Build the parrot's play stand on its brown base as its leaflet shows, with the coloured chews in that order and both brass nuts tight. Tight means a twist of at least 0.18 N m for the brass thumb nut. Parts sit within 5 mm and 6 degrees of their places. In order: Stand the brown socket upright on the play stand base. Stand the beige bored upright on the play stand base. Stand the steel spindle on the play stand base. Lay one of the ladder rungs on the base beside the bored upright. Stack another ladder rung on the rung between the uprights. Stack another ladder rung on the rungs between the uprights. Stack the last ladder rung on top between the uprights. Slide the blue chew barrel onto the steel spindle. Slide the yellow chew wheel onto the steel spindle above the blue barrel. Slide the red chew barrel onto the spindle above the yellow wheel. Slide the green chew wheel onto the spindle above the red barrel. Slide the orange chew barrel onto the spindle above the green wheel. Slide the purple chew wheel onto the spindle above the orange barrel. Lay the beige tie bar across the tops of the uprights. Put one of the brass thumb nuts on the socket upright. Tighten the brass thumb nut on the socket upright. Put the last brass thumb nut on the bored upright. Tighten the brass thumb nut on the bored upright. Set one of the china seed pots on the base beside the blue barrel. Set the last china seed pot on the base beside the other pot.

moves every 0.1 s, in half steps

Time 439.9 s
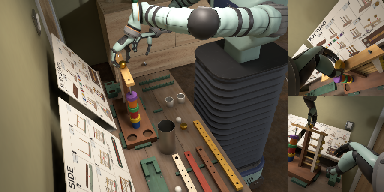C540 R480663533473571435415450481046t512510605i518569605m504568605e536649636 L464639475500600501579499561029t513481604i518440605m503439605e534583431

L503496501499396498500t500501500
L503496501499396498500
L504496502497420499500
L506494501497462499500m500499500
L506496498
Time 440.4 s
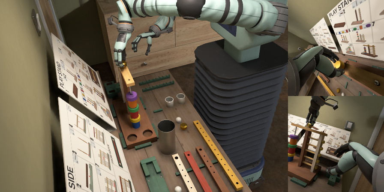C540 R480663533473571434415450481046t512510605i518569605m504568605e536649636 L464638475500600500526500597031t513482604i518439605m503439605e528577453

hold
Lt500501501
hold
hold
hold
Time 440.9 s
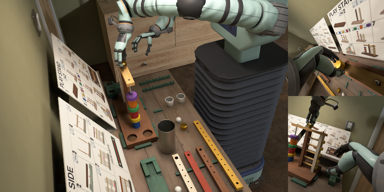C540 R480663533473571434415450481046t512510605i518569605m504568605e536649636 L464639475500600500526500597032t513483605i518439605m503438605e528577453

hold
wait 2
L503498498
L503498498
L503498498
hold
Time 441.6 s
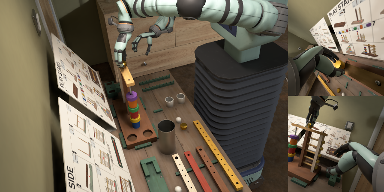C540 R480663533473571434415450481046t512510605i518569605m504568605e536649636 L464639475500600500526500597032t513483605i518439605m503438605e528577453

hold
L503498498501502502500t500494500i500504501m500504501
L503498498503504501500
L504498499502504499500t500494499i500504500m500505500
L504498499500512500500t500498499m500501499
